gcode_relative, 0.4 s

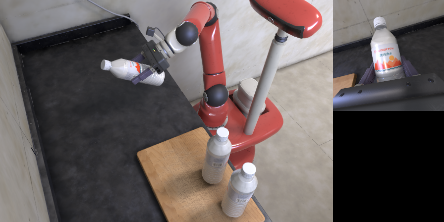R 477 60 938, 88 -4 -47, -5 -100 -1, 64. Camera 687 780 1635, -27 -58 -77, -90 43 0

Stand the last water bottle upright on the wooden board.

G91 G1 X-22.1 Y72.8 Z9.3 A-0.2 B-16.0 C0.6 S49.8
